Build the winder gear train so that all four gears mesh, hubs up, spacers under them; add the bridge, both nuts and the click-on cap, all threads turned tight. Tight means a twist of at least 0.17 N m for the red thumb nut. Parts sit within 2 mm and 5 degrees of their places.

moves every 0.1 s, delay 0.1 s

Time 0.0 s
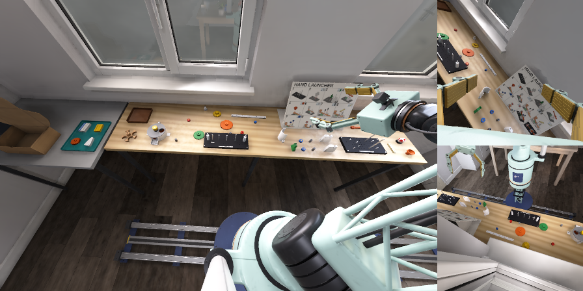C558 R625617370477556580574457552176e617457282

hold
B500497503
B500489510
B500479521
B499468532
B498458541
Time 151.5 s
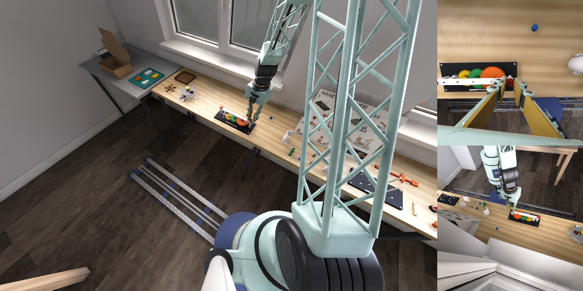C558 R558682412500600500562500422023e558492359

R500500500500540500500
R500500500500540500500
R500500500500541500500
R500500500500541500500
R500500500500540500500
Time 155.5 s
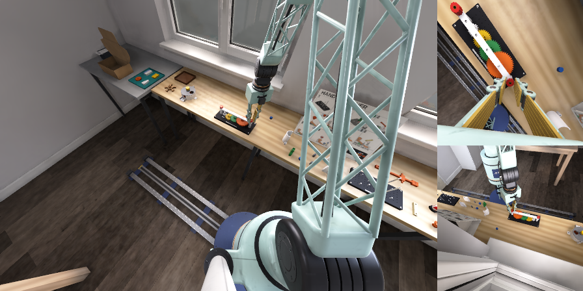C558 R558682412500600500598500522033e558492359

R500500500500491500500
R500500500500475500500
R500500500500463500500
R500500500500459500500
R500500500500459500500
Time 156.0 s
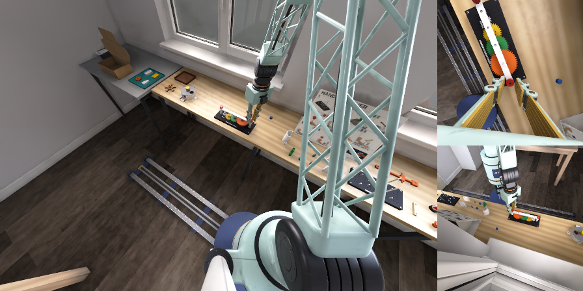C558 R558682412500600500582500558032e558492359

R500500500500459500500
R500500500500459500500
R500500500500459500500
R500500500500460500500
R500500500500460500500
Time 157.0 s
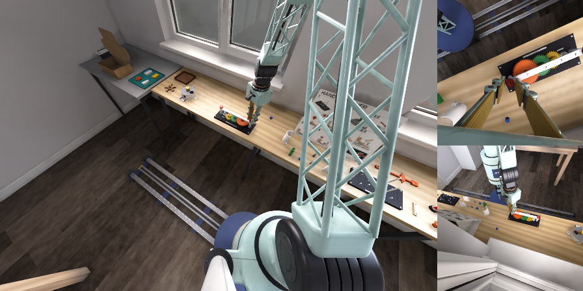C558 R558682412500600500446500584032e558492359

R500500500500459500500
R500500500500460500500
R500500500500460500500
R500500500500459500500
R500500500500459500500
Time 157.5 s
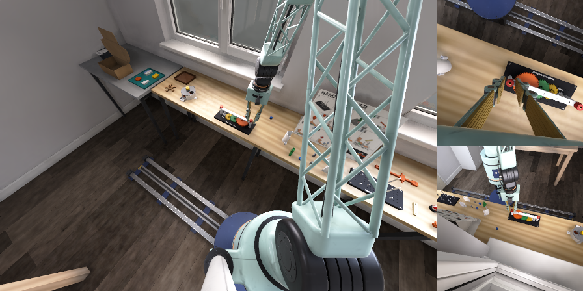C558 R558682411500600500403500523032e558492359

R500500500500460500500
R500500500500460499500
R500500500500459499500
R500500500500459500500
R500500500500460500500
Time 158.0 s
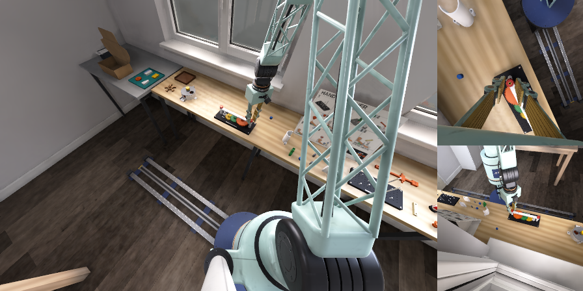C558 R558682411500600500414500449032e558492359

R500500500500460500500
R500500500500459500500
R500500500500459500500
R500500500500460500500
R500500500500460500500
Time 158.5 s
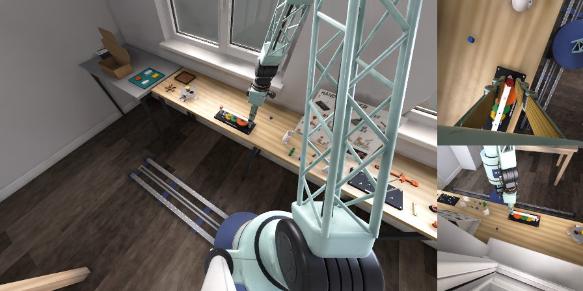C558 R558682411500600500472500404032e558492359

R500500500500459500500
R500500500500459500500
R500500500500459500500
R500500500500459500500
R500500500500460500500
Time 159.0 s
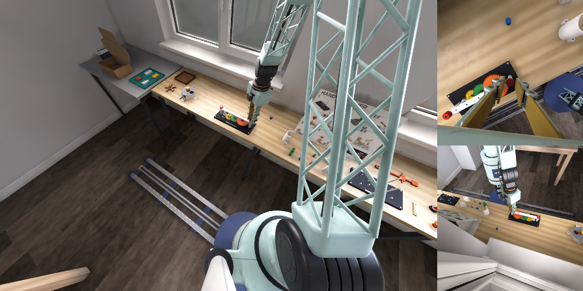C558 R558682412500600500547500412032e558492359

R500500500500460500500
R500500500500460500500
R500500500500460500485
R500500500500471500500
R500500500500488500500
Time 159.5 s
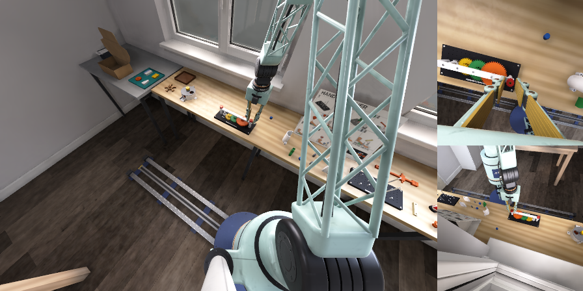C558 R558682412500600500594500466030e558492359

hold
hold
R500500500500513500500
R500500500500529500500
R500500500500539500500
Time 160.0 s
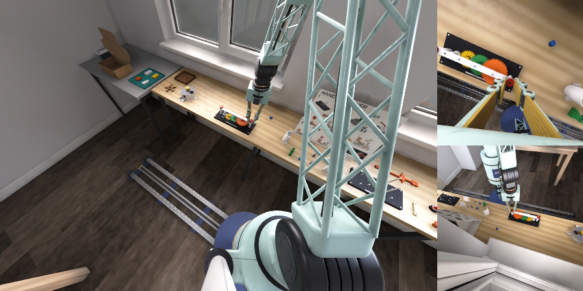C558 R558682412500600500591500458023e558492359

R500500500500541500500
R500500500500541500500
R500500500500540500500
R500500500500540500500
R500500500500540500500
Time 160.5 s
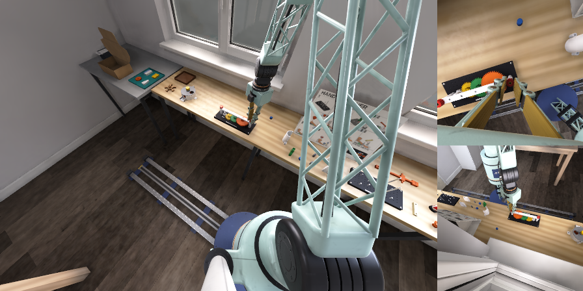C558 R558682412500600500538500407023e558492359

R500500500500541500500
R500500500500541500500
R500500500500541500500
R500500500500541500500
R500500499500541500500
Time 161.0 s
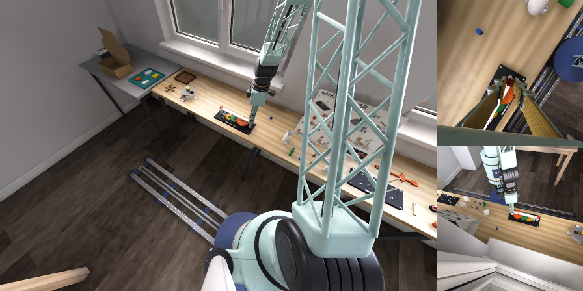C558 R558683412500600500463500407023e558492359

R500500499500540500500
R500500499500540500500
R500500499500541500500
R500500499500541500500
R500500499500541500500
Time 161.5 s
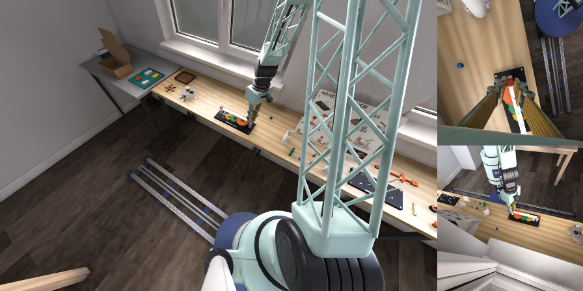C558 R558683412500600501409500459023e558492359

R500500499500540500500
R500500499500540500500
R500500499499541501500
R500500499499541501500
R500500499500541500500
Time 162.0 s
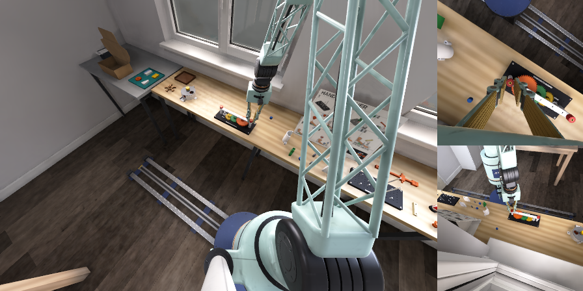C558 R558683412500600500406500533023e558492359

R499500499500541500500
R499500499500540500500
R499500499499540501500
R500500499500541500500
R500500499500541500500
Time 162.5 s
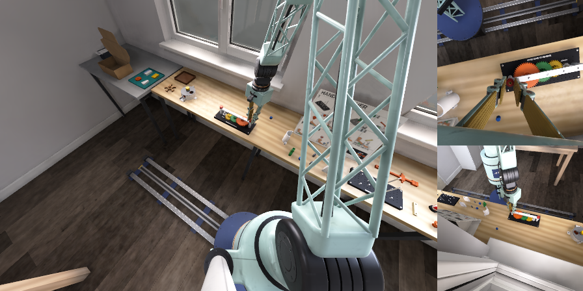C558 R558683412500600500454500589023e558492359

R499500499500541501500
R499500499500541501500
R499500500500540500500
R499500500500540500500
R499500500500540500500
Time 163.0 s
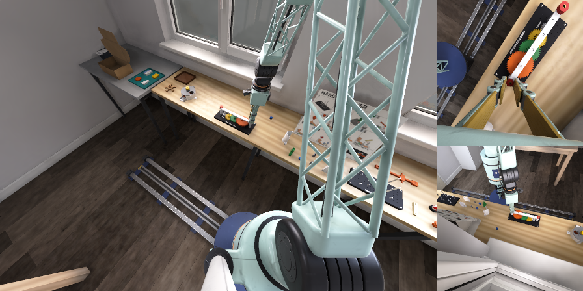C558 R558683412501600500528500596023e557492359

R499500500500541501500
R499500500500541500500
R500500500500540500500
R500500500501540501500
R499500500500539500500
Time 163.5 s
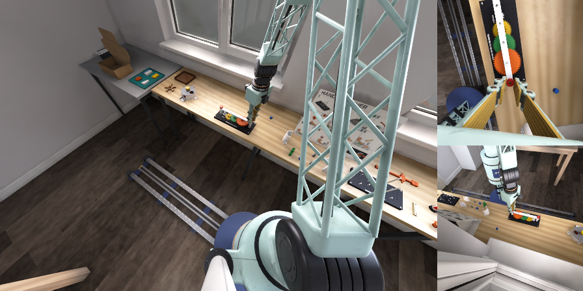C558 R558683412500600500587500550023e558492359

R499500500500526500500
hold
hold
hold
R500500500499499500510
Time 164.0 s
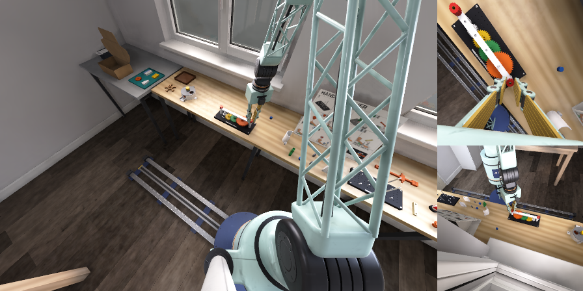C558 R558683412500600500598500521023e558492359

R500500500499499500509
hold
hold
R500500500500492500500
R500500500500477500500
